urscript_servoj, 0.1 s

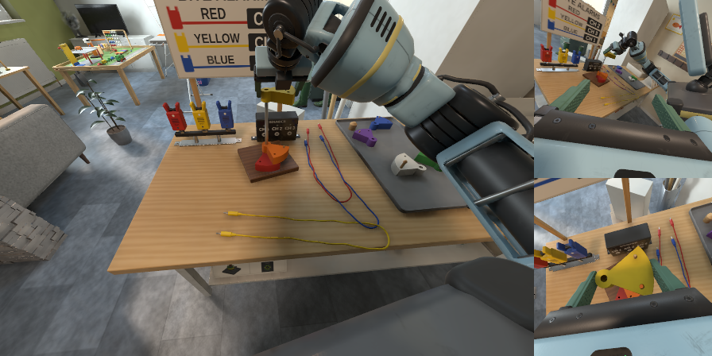R joints 124 26 -65 85 -127 98 59, 686 -176 241, 61 -12 -78, -19 -98 0, 89. L joints 30 52 59 134 -46 74 -4, 318 323 328, 46 -88 -7, -85 -46 23, 110. Torso joints 319. Base. Head -15 46. Camera 219 -21 421, 67 -18 -72, -26 -97 0
servoj([2.1692, 0.4571, -1.1420, 1.4854, -2.2226, 1.7095, 1.0340]) # right
rq_move(49) # right
servoj([0.5210, 0.9102, 1.0360, 2.3367, -0.8067, 1.2908, -0.0716]) # left
rq_move(0) # left
set_torso([0.319])
set_base([0.000, 0.000, 0.0000])
set_head([-0.2642, 0.8036])

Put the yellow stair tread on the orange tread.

servoj([2.1610, 0.4613, -1.1450, 1.4954, -2.2299, 1.7038, 1.0400]) # right
rq_move(72) # right
set_head([-0.2669, 0.8026])
